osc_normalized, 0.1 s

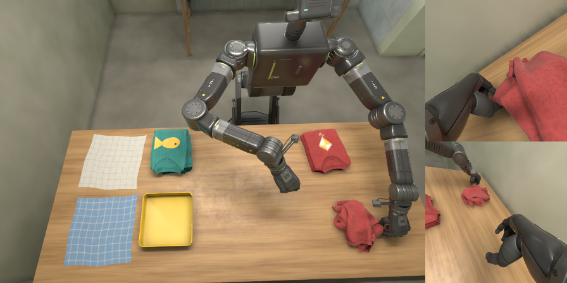R 546 -50 192, -10 14 -98, 82 57 0, 33, tips 15 14 125, 15 79 125, 6 44 74, -10 41 66, -21 39 60. L 727 377 18, 7 1 -100, -99 -13 -7, 0, tips 16 -38 124, 17 -56 125, 7 -45 63, -10 -43 56, -22 -42 51. Base. Camera 770 -342 1074, -42 1 -91, 4 100 -1

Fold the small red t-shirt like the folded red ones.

[0.000, 0.000, 0.000, 0.000, 0.000, 0.000, 0.32, 0.000, 0.000, 0.000, 0.000, 0.000, 0.000, 0.000, 0.000, 0.000, 0.000, 0.000, 0.000, 0.000, 0.000, 0.000, -0.007, -0.008, 0.057, 0.002, -0.011, -0.002, 1.00, 0.000, 0.000, 0.000, 0.000, 0.000, 0.000, 0.000, 0.000, 0.000, 0.000, 0.000, 0.000, 0.000, 0.000, 0.000, 0.000, 0.000, 0.000]
